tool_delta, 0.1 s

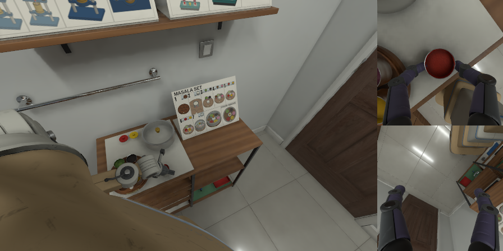R 491 291 -54, 0 100 0, -84 0 55, 126, tips 0 -74 146, 0 74 147. L -125 714 316, 8 93 35, 97 0 -23, 48, tips 0 33 146, 0 -32 146. Base. Head 33 49. Camera 758, 0 76 65, 100 0 0

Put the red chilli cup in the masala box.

R500500500500500500500 L500500500500500500484t500485497i500521495 B500500500 E500500
